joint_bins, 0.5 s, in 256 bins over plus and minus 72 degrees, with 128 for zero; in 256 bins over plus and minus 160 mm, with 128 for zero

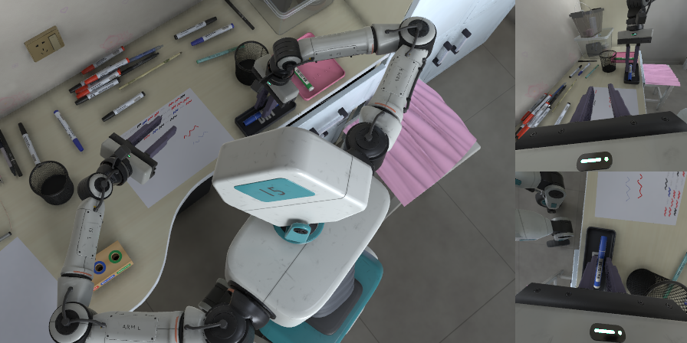R joints 83 83 -93 128 -92 73 -29, 344 -304 795, 5 17 -98, 96 -29 0, 20. L joints 75 37 -87 95 -48 34 -62, 483 -68 901, 4 -92 -40, -100 -4 0, 34. Torso joints 274. Base. Camera 15 337 2335, 14 -30 -94, -80 -60 7

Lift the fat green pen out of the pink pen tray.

136 141 140 130 136 142 165 69 128 128 128 128 128 128 128 68 128 128 128 128
